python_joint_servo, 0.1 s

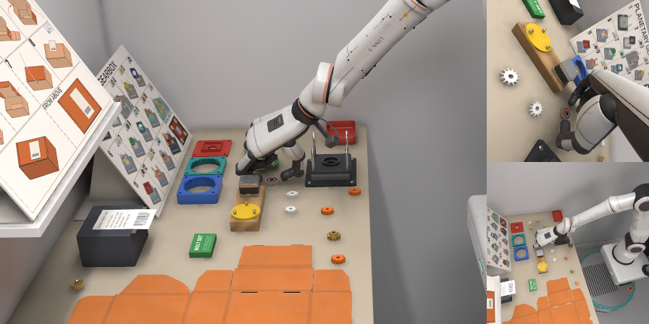R joints 22 14 123 74 5 -114, 609 -207 806, 7 -35 -93, 98 17 1, 22, tips 24 36 155, 24 97 156, 9 62 106, -14 57 94, -30 56 84. Torso joints 405. Base. Camera 423 1433 1677, 13 -89 -44, -99 -11 -9
arm.servo_j([0.379, 0.243, 2.144, 1.298, 0.094, -1.989])
arm.gripper.move(0.022)
arm.move_thumb(0.024, 0.036, 0.155)
arm.move_index(0.024, 0.097, 0.156)
arm.move_middle(0.009, 0.062, 0.106)
arm.move_ring(-0.014, 0.057, 0.094)
arm.move_little(-0.030, 0.056, 0.084)
torso.move(0.405)
base.move(0.000, 0.000, 0.000)

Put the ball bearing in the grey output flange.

arm.servo_j([0.380, 0.245, 2.148, 1.411, 0.094, -2.102])
arm.move_index(0.024, 0.098, 0.156)
